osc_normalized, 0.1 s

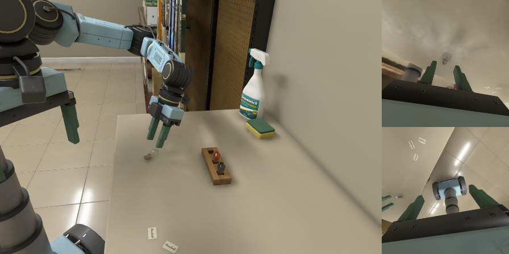R 416 -21 242, 0 0 -100, 0 -100 0, 110. L 349 328 59, -12 -35 -93, 95 -32 -1, 43. Camera 794 -171 492, -47 73 -50, 83 56 4

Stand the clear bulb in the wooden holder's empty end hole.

[0.000, 0.000, 0.000, 0.000, 0.000, 0.000, -1.00, -0.002, -0.007, -0.064, 0.000, 0.000, 0.000, 0.23]
